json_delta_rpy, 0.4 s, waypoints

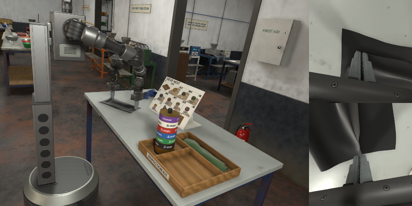R 536 -105 25, 0 0 -100, 86 51 0, 2. L 419 154 27, 0 0 -100, 51 -86 0, 2. Base. Camera -119 -1567 654, 46 82 -34, 89 -45 12

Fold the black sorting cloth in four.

{"right": {"position": {"x": 21.6, "y": 12.6, "z": -5.6}, "rotation": {"roll": 0.0, "pitch": -0.3, "yaw": 0.0}, "grip": 0.00}, "left": {"position": {"x": 26.5, "y": 16.0, "z": -8.0}, "rotation": {"roll": 0.0, "pitch": -0.1, "yaw": 0.1}, "grip": 0.00}}
